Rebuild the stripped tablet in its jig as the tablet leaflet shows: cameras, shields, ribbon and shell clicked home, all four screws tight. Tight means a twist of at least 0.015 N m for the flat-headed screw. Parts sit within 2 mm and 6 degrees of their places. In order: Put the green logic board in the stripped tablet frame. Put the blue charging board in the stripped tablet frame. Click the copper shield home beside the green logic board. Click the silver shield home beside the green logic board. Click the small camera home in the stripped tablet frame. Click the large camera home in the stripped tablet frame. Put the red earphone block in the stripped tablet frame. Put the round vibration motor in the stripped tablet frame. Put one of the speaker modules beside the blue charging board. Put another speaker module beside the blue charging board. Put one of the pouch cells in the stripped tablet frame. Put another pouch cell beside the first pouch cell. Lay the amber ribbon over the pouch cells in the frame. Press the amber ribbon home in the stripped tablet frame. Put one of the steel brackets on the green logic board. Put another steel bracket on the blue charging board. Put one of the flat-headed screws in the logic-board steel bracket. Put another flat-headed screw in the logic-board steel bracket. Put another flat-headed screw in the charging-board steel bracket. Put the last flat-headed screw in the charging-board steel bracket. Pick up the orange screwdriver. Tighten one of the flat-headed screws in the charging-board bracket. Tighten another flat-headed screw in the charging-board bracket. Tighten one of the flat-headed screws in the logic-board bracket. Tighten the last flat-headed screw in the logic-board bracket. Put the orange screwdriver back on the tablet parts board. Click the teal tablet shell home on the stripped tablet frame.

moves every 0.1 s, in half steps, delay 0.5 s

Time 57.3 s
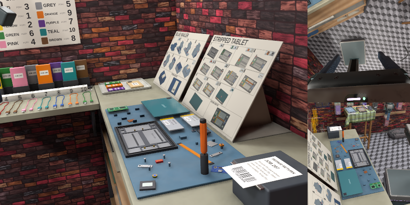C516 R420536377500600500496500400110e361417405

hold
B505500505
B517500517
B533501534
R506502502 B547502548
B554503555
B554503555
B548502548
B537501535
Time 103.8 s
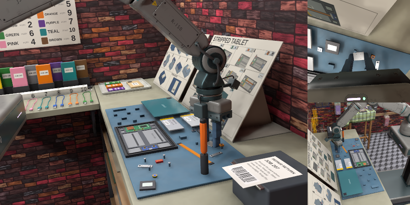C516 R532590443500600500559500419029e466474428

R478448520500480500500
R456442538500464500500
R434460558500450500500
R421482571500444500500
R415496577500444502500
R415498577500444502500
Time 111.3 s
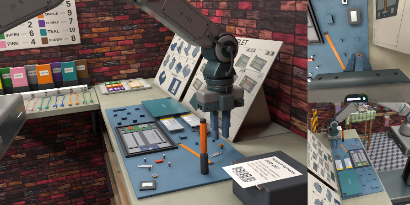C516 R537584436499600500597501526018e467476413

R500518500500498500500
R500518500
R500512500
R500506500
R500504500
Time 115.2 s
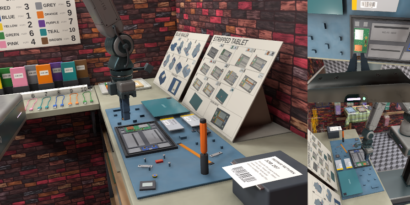C516 R470582483498600506532507406009e438445453

hold
R500506500500500500497
R500514500500500500506
R500514500
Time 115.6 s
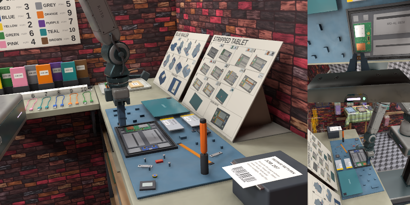C516 R469585484498600506525507403009e438447456

R500508500
R500504500
hold
R500502500
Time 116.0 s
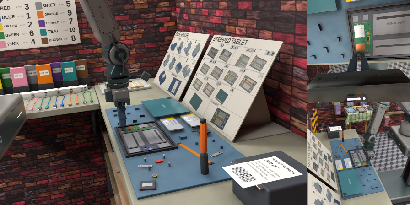C516 R469586483498600506525507403009e439447456

R500500500500500500510
R500500500500500500505
hold
hold
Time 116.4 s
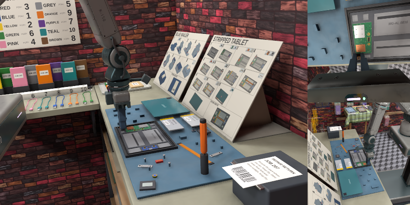C516 R469588483498600507525507403009e440449456

hold
hold
R500498500
R500494500
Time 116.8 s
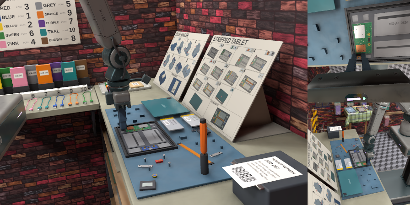C516 R469588483498600507525507403014e440449457

R498494498496500498500
R496496496492500497486
R496498498490500497500
R500500498492500497500
R500502498
R500506498498500500500
R500510498
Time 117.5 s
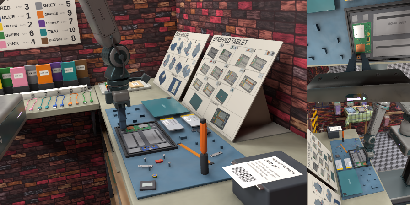C516 R468587483499600504525504403014e438448459

R500510500
R500510500
R500514500
hold
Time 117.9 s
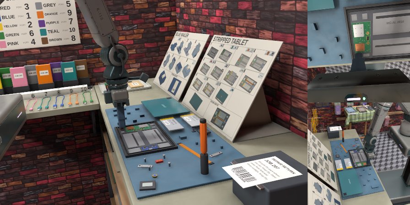C516 R468588483500600500525500403000e436449462

hold
hold
R500498500
R504482500500504500500
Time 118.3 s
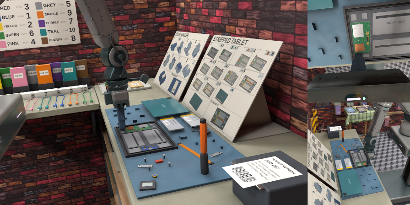C516 R468588483500600500525500403000e436449462

R523458494500526500500
R547444488500550500500
R576460483500564500500
R594482478500572500520
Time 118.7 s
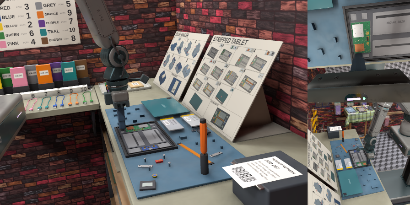C516 R468588483500600500525500403000e437449462

R603496475500576500500
R603500475500576500500
R602500477500574500500
R602500477500574500500
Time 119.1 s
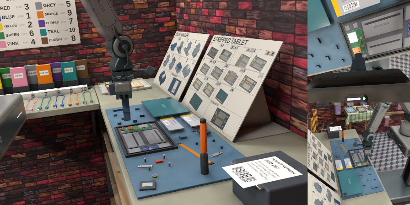C516 R475580481500600500501500400000e434445460

R602502477500574498500
R598504477500574498500
R582514479500564500500
R564522484500552500500
